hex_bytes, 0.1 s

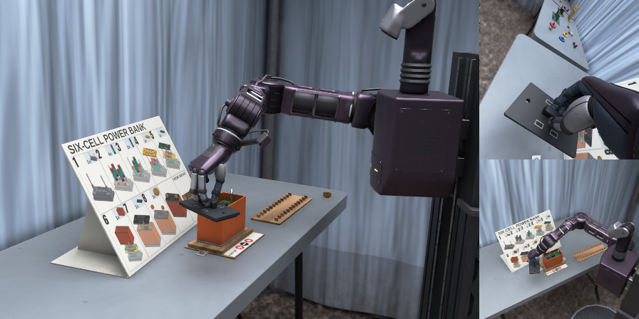R -54 351 1090, 0 100 0, -78 -1 -63, 7, tips 12 28 104, 20 47 105, 6 48 105, -8 35 47, -18 35 42. Base. Camera 505, 1 23 97, 100 -3 0

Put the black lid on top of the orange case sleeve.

7A27AC7F37DE7F88E7FFF800800800800800800800800800800800800800800800800800800
